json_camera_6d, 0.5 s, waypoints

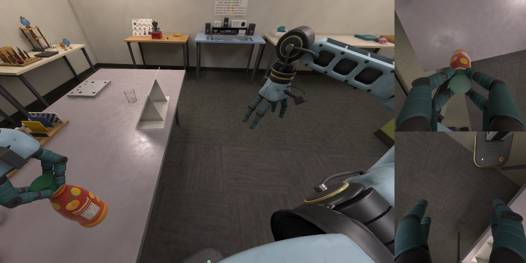R 234 -52 492, 0 71 70, -90 30 -31, 112, tips 19 -66 131, 19 66 131, -19 66 131, -19 -66 131. L -308 107 286, 0 71 70, 28 -67 68, 15, tips 19 16 130, 19 -16 130, -19 -13 129, -19 12 130. Base. Camera 1425, 0 -71 -71
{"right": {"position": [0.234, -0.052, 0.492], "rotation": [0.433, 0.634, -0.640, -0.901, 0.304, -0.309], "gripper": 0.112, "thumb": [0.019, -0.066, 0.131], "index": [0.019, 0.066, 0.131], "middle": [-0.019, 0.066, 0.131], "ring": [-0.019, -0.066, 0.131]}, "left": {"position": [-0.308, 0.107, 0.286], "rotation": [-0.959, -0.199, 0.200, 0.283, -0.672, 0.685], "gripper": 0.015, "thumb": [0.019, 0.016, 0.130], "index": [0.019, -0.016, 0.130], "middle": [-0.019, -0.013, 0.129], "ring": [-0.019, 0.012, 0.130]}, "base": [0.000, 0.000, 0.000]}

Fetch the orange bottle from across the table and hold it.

{"right": {"position": [0.234, -0.052, 0.492], "rotation": [0.434, 0.635, -0.640, -0.901, 0.305, -0.308], "gripper": 0.112, "thumb": [0.019, -0.066, 0.131], "index": [0.019, 0.066, 0.131], "middle": [-0.019, 0.066, 0.131], "ring": [-0.019, -0.066, 0.131]}, "left": {"position": [-0.308, 0.106, 0.285], "rotation": [-0.959, -0.200, 0.200, 0.282, -0.672, 0.685], "gripper": 0.000, "thumb": [0.017, -0.008, 0.119], "index": [0.023, 0.021, 0.104], "middle": [-0.015, 0.015, 0.113], "ring": [-0.015, -0.016, 0.114]}, "base": [-0.016, 0.006, -0.013]}
